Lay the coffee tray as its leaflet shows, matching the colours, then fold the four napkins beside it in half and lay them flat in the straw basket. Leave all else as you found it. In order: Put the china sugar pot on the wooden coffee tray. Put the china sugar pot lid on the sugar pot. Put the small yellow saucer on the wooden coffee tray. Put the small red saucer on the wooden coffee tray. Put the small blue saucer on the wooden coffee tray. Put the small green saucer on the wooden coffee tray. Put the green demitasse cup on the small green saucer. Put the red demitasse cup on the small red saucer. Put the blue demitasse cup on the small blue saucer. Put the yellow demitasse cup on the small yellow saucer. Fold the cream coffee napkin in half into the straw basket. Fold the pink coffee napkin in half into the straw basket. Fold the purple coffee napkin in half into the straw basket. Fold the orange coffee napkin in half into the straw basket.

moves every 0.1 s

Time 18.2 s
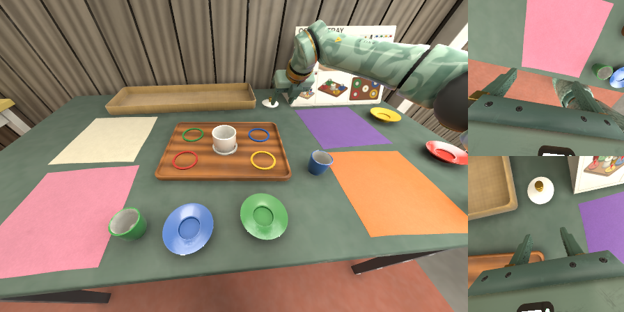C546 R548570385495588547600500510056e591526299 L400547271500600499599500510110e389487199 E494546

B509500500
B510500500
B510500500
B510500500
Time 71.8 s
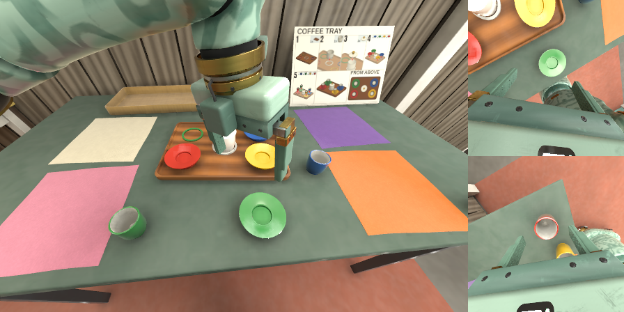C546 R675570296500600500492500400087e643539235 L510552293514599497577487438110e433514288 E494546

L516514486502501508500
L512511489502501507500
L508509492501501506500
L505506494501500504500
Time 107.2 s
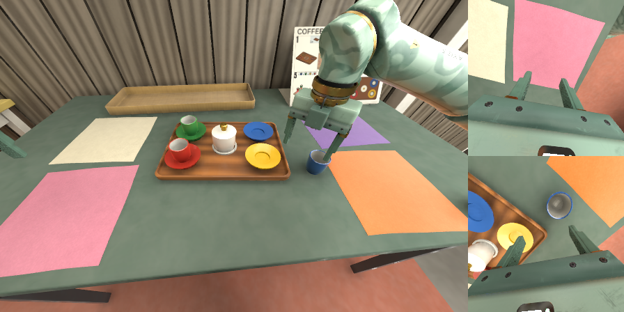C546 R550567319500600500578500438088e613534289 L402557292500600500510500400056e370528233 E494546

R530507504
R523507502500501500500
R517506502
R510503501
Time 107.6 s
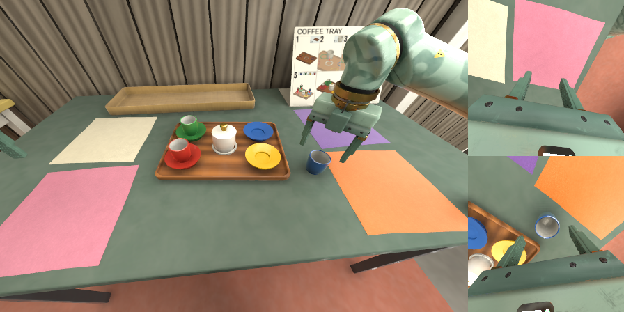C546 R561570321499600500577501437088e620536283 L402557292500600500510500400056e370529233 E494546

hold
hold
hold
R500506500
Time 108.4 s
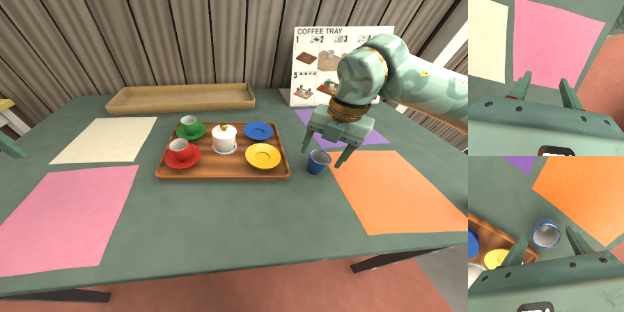C546 R562578321500600500578499437077e621540282 L402557292500600500510500400056e370528233 E494546

R500516499
R500513499
R500510500
R500505500
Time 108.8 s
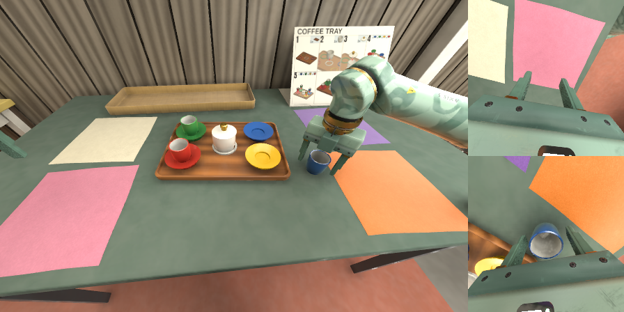C546 R562584321500600500578500437077e621543282 L402557292500600500510500400056e370528233 E494546

hold
hold
R500499499500500500492
hold
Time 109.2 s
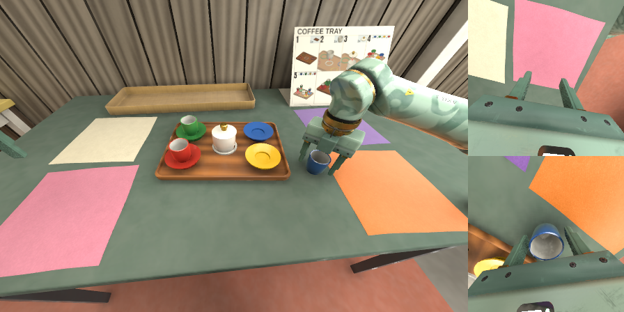C546 R562585321500600500578500437069e621543282 L402557292500600500510500400056e370528233 E494546

R500500499501500500492
hold
R501499500500500500492
hold
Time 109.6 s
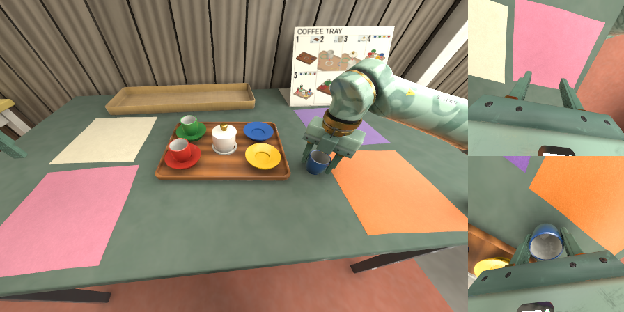C546 R562585322500600500578500437055e621543281 L402557292500600500510500400056e370528233 E494546

R500499499500500500492
hold
hold
hold
R500491500500500500492
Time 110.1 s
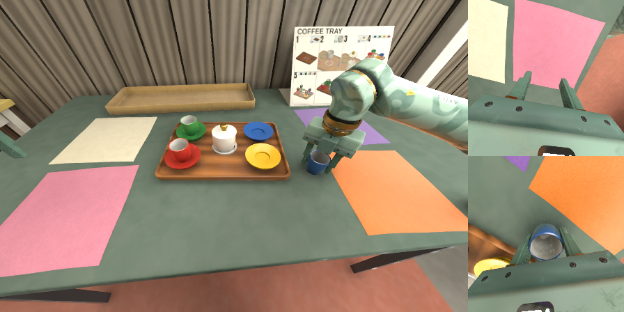C546 R562585321500600500578500437053e621543281 L402557292500600500510500400056e370528233 E494546

R500482500
R499473500e497490503
R498469502
R492470508500499500500
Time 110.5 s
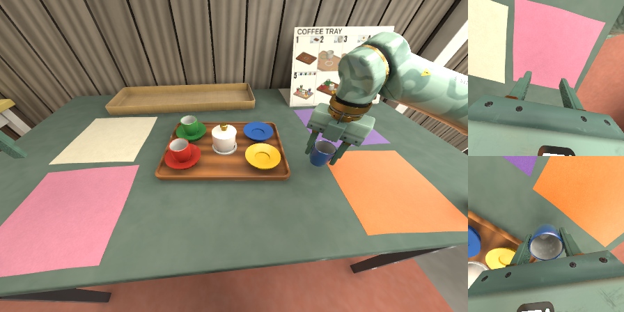C546 R561575322500600501578500437053e620539283 L402557292500600500510500400056e370529233 E494546

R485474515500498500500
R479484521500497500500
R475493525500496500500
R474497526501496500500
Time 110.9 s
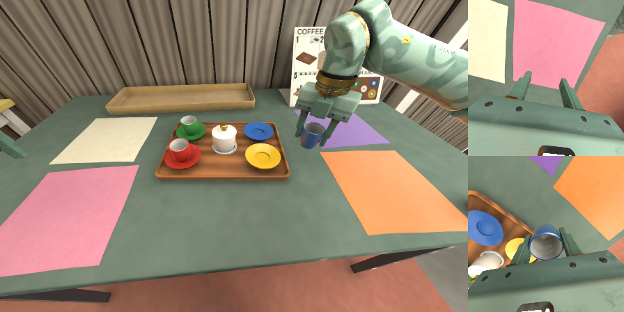C546 R553567331500600499580499440053e610533291 L402557292500600500510500400056e370529233 E494546

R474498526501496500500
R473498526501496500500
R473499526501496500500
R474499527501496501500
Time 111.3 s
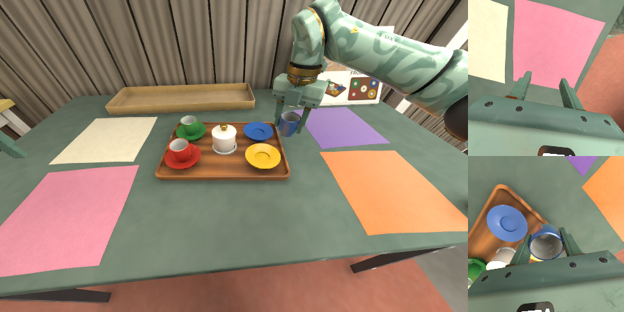C546 R541567342501600499584499445054e595530298 L402557292500600500510500400056e370529233 E494546

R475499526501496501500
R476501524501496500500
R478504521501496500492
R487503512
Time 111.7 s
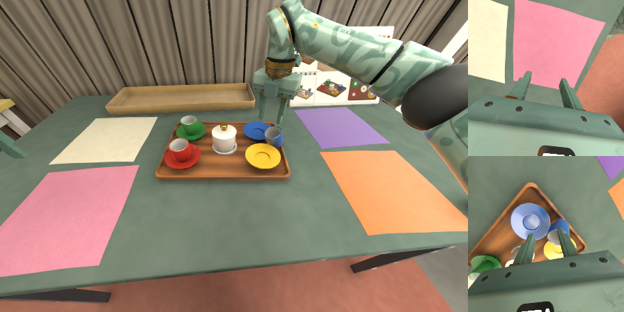C546 R530567353500600499587499451038e580528303 L402557292500600500510500400056e370529233 E494546

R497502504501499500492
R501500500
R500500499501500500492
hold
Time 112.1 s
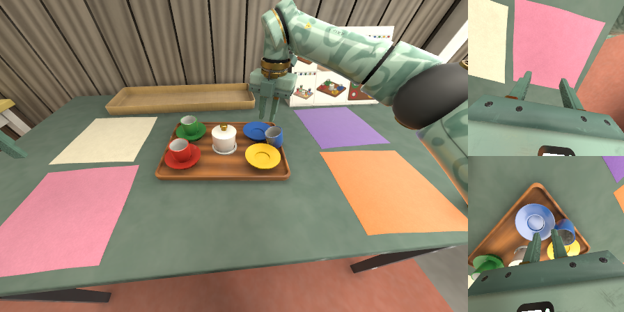C546 R529568354500600500587500451022e579528303 L402557292500600500510500400056e370529233 E494546

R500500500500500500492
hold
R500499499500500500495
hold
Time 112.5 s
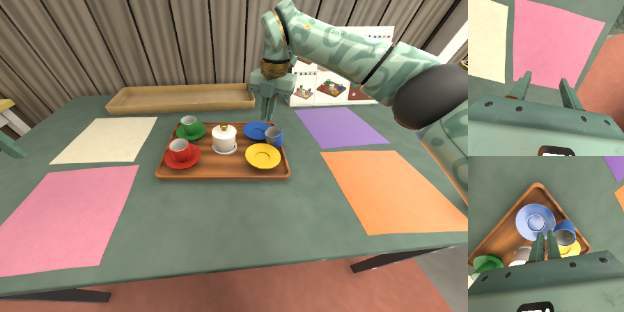C546 R529568354501600500587500451008e579528303 L402557292500600500510500400056e370529233 E494546

R500499499500500500497
hold
R500499499500502500540
R501499498501505500540
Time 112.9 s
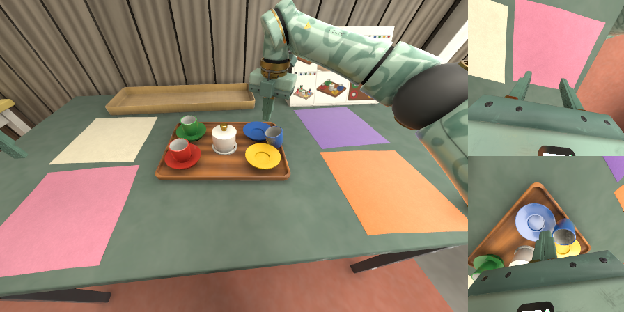C546 R529568354501600500587499451000e579528303 L402557292500600500510500400056e370529233 E494546

R502499497501509499540
R502499496501512499540
R502499495501514499534
R502499494501516499500
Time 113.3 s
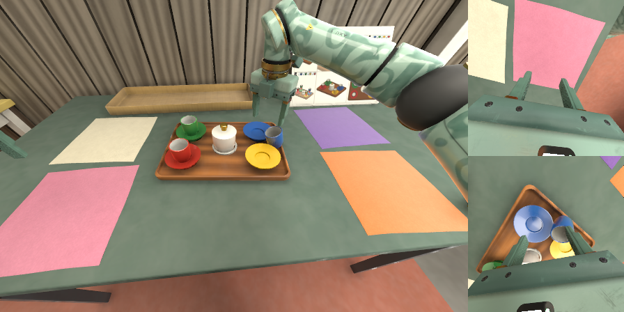C546 R530568352502600501577499436075e580528303 L402557292500600500510500400056e370529233 E494546

R503499495501516498500
R503499495501516498500
R502498494501516499500
R502498494501516499500
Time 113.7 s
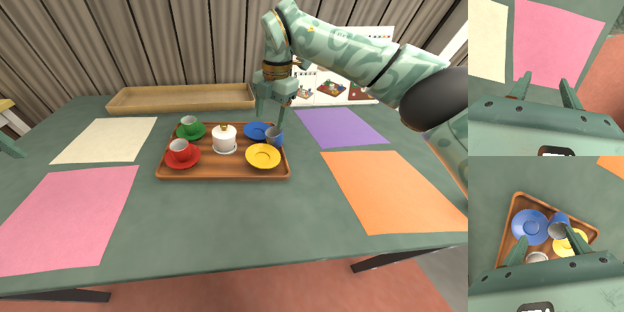C546 R531567350504600502558499419075e582529302 L402557292500600500510500400056e370529233 E494546

R503499494500517498500
R503499494500516498500
R502499495501516499500
R502499495501516499500
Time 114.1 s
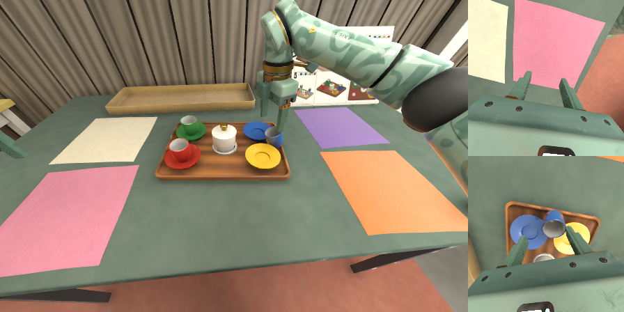C546 R532567348507600501536499407075e583529302 L402557292500600500510500400056e370529233 E494546

R502499495501516499500
R502499495501516498500e503494498
R503500495501516498500e503493498
R503501496501516499500
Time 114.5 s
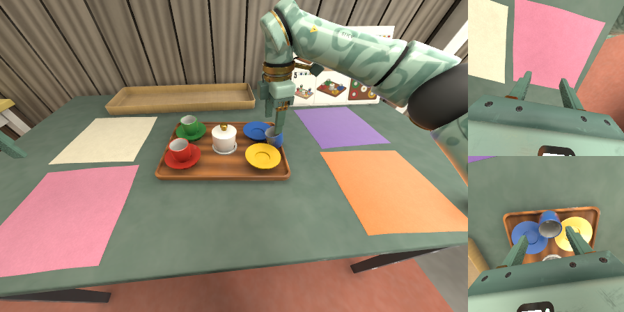C546 R533567346509600501511499401075e584527302 L402557292500600500510500400056e370528233 E494546

R502504496501513499500
R503510495500508499500
R503515496
R503517498
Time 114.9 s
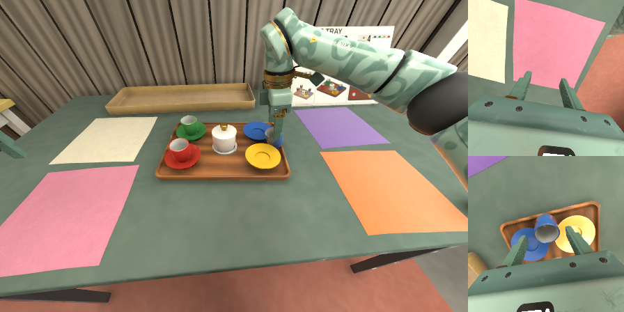C546 R534571344510599500498500400075e586530302 L402557292500600500510500400056e370529233 E494546

R502516499
R501513499
R501510499
R501508499
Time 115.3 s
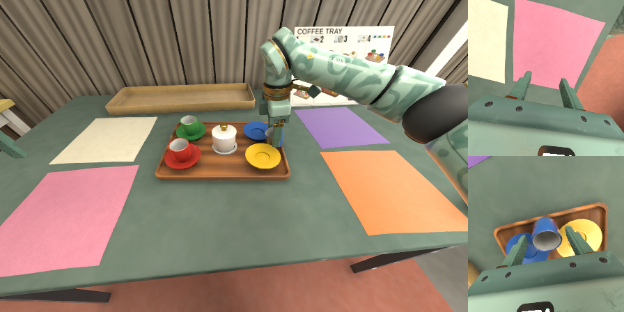C546 R535577344510599500498500400075e587535302 L402557292500600500510500400056e370529233 E494546

R501506499
hold
hold
hold
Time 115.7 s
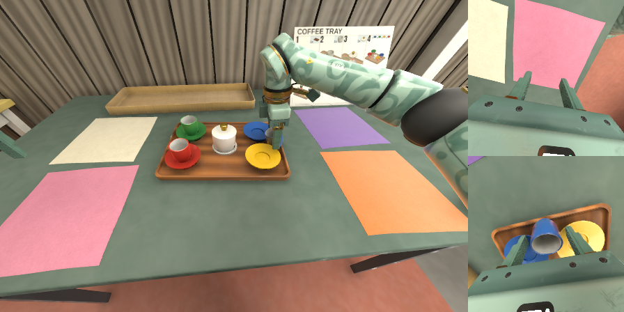C546 R535580344510599500498500400075e587536302 L402557292500600500510500400056e370529233 E494546

R500499499500500500494
hold
R500499500500500500494
hold
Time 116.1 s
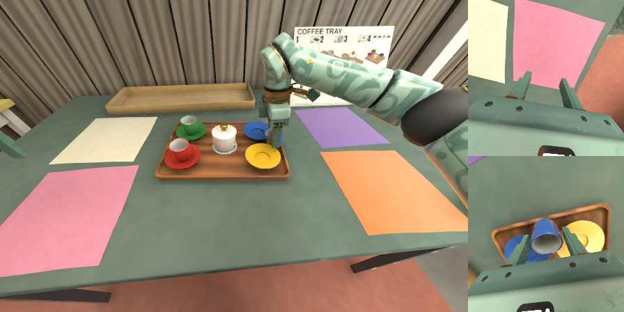C546 R535579344510599499498500400063e587536302 L402557292500600500510500400056e370529233 E494546

R500499499501500500494
hold
R500500499500500500494
hold
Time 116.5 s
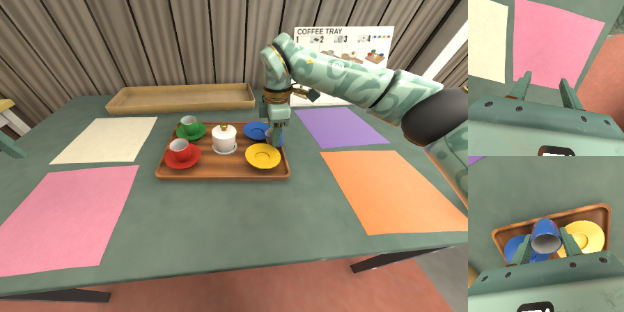C546 R535579344511599500498500400053e587536302 L402557292500600500510500400056e370529233 E494546

R500500500500500500494
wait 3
R500495500
R500489500
R500483499
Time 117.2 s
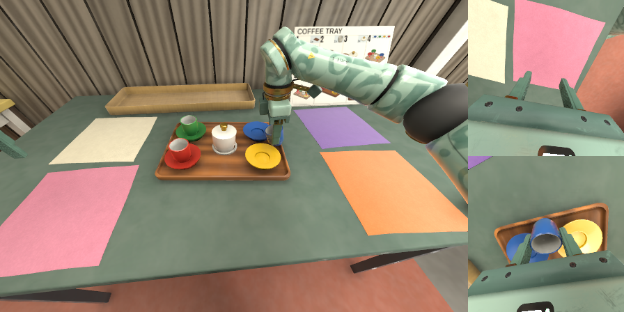C546 R535576344510599500498500400053e587534302 L402557292500600500510500400056e370528233 E494546

R499481500500500501500
R495484505500500505500
R490490511500500510500
R486496514500501514500
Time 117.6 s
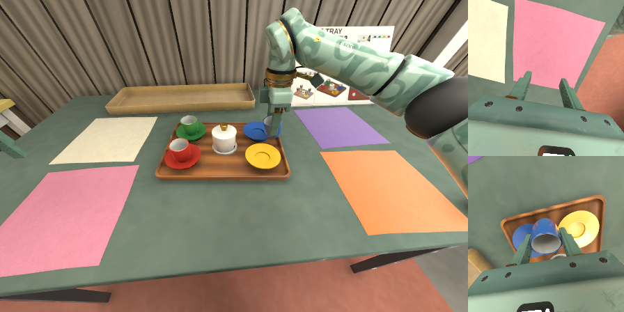C546 R532571348500600500498500400053e586532302 L402557292500600500510500400056e370529233 E494546

R484499516501501516500
R485500516501500515500
R486500514501500514500
R489501512501500511500
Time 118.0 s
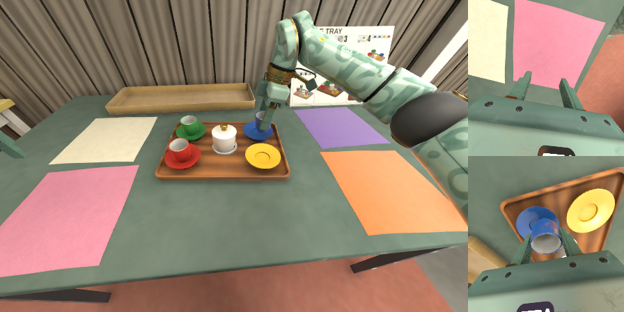C546 R526571354480598500498500400053e584538303 L402557292500600500510500400056e370528233 E494546

R493501511501500508500e494512502
R495501509e493507502
R498502507
hold
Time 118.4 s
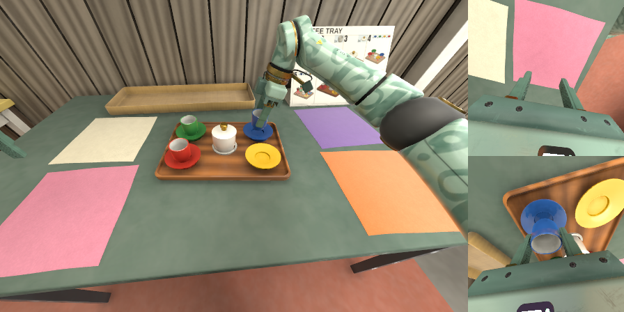C546 R524572358473596501498500400053e582540303 L402557292500600500510500400056e370528233 E494546

R500499501
hold
hold
R500502499
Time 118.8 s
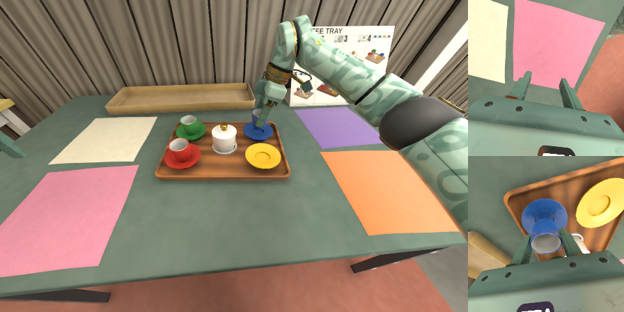C546 R523572358473596501498500400053e581540303 L402557292500600500510500400056e370528233 E494546

R501505498
R501507498
R500507499
R500507499
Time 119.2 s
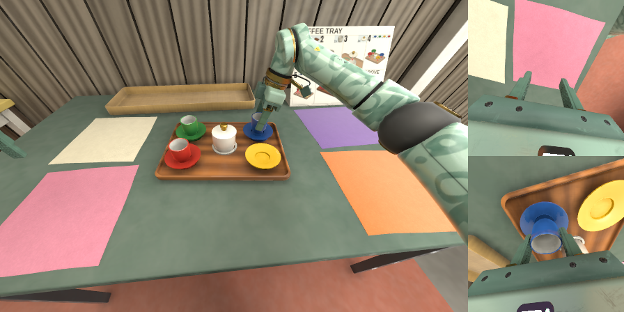C546 R524575358474596501498500400053e582542303 L402557292500600500510500400056e370528233 E494546

R500506499
R500505499
R500503499
hold
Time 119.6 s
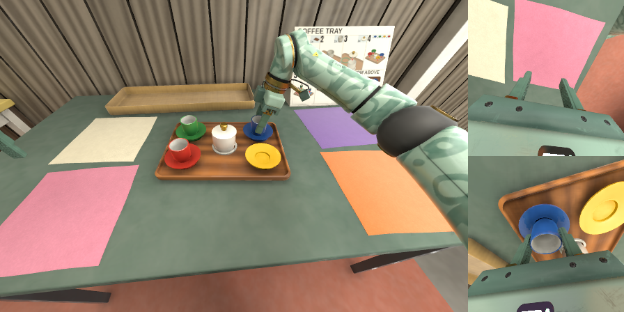C546 R524578358474596501498500400053e582544303 L402557292500600500510500400056e370528233 E494546

hold
R500500499500500500524
hold
hold
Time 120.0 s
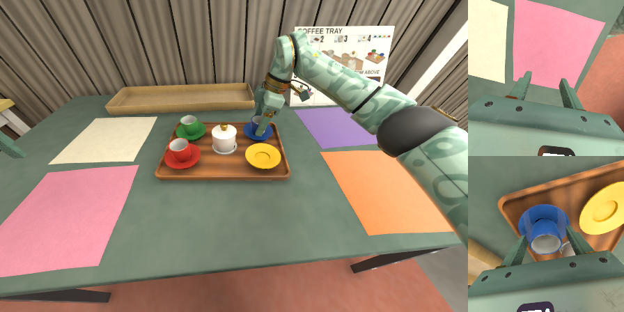C546 R524578358474596501498500400077e582544303 L402557292500600500510500400056e370528233 E494546

hold
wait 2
R502488500
R506477499
R513471495
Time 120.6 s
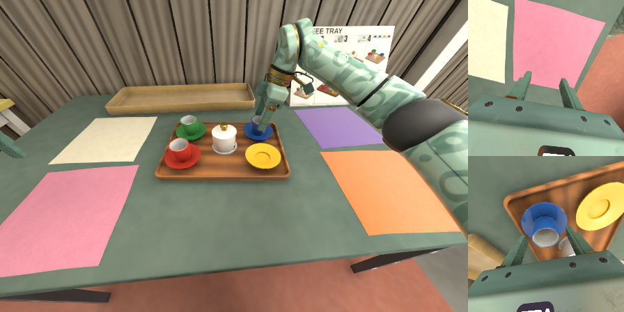C546 R525571358474596501498500400077e583541303 L402557292500600500510500400056e370528233 E494546

R521473491500500499500
R531483485500501498500
R539495479499501498500
R543500476499500497500
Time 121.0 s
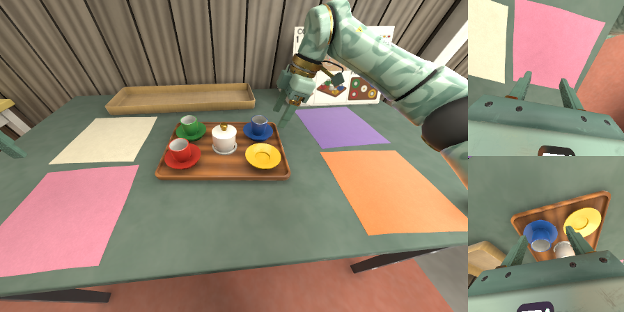C546 R540566351476597501497500400077e595537299 L402557292500600500510500400056e370528233 E494546

R543501475499500497500
R542501475499501497500e536505479
R543501476499501497500
R543502476499500497500
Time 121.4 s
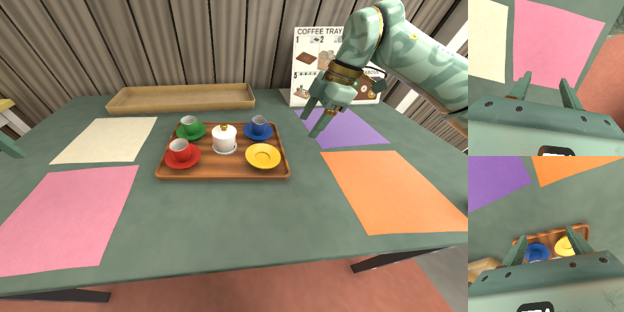C546 R556566342480598502496501400077e612539289 L402557292500600500510500400056e370529233 E494546

R543501475499500497511
R543501475499500497500
R543501476499501497500
R543501476499501496500
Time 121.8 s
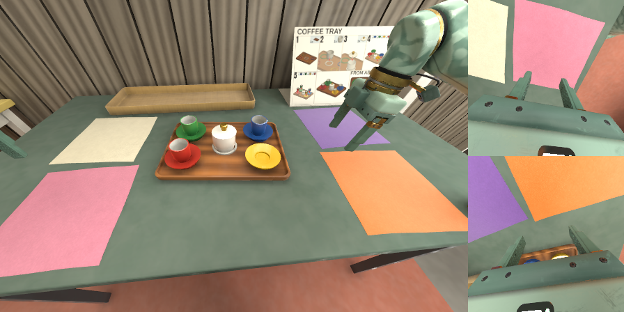C546 R578567330485599501495500400088e626538276 L402557292500600500510500400056e370529233 E494546

R543501476499500496500
R543501476499500497500
R543501475499501497500
R543500475499501497500
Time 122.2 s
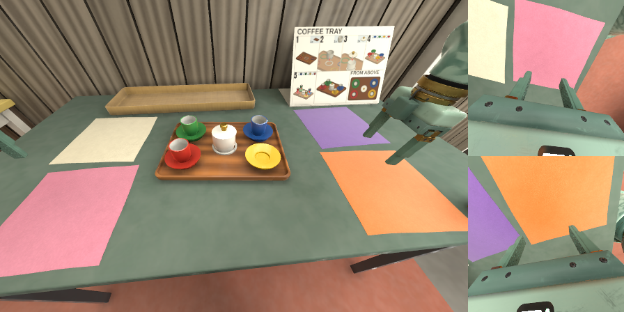C546 R596568319489599501494500400088e635537261 L402557292500600500510500400056e370529233 E494546

R542501476499500497500
R542501476499500497500
R543501477500501497500
R543501477500501497500
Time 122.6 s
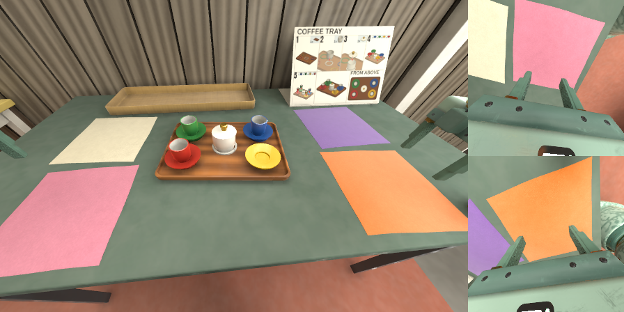C546 R615568309493600501493500400088e641537246 L402557292500600500510500400056e370529233 E494546

R543501476499501496500
R542501476499501496500
R541502477500500497500
R538503478500500497500
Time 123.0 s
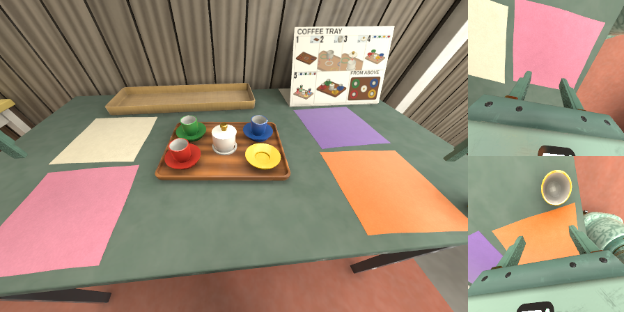C546 R632569300497600501493500400088e643538232 L402557292500600500510500400056e370529233 E494546

R535505480
R529506483
R524506485
R519505488
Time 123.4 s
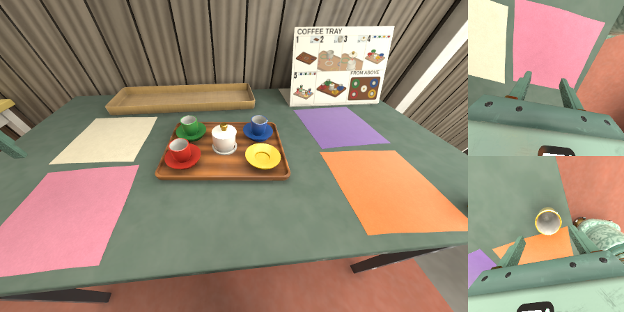C546 R645572292499600501493500400088e643537222 L402557292500600500510500400056e370529233 E494546

R515504491e500504494
R508502495e500504498
Re500501500
R500500499
